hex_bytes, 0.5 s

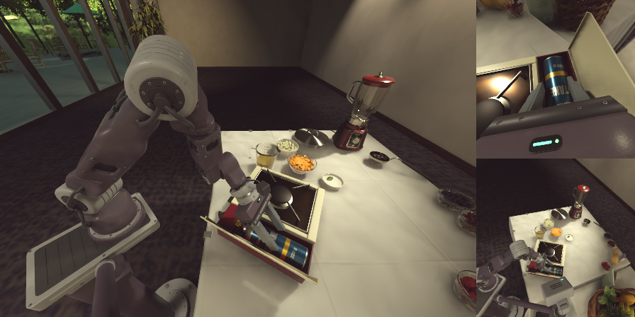R 110 459 215, 56 74 -37, -49 -7 -87, 55. Camera 548, 0 63 78, 100 0 0

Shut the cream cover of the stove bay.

8E882E6FF8008008007FD
